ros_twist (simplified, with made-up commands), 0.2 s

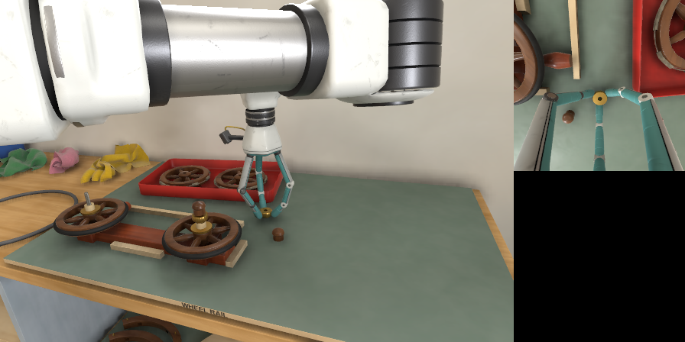R 568 -250 35, 0 0 -100, 87 -49 0, 24, tips 0 -17 199, 16 10 200, -16 10 199. Base. Camera -73 -492 415, 86 34 -38, 35 -94 -6

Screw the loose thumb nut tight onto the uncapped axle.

twist: {linear: {x: -0.058, y: 0.144, z: 0.119}, angular: {x: 0.00, y: 0.00, z: 0.81}}
gripper: {position: 0.009}
thumb: {thumb_x: 0.000, thumb_y: 0.000, thumb_z: 0.000}
index: {index_x: 0.000, index_y: 0.000, index_z: 0.000}
middle: {middle_x: 0.000, middle_y: 0.000, middle_z: 0.000}
cmd_vel: {linear: {x: 0.000, y: 0.000}, angular: {z: 0.00}}
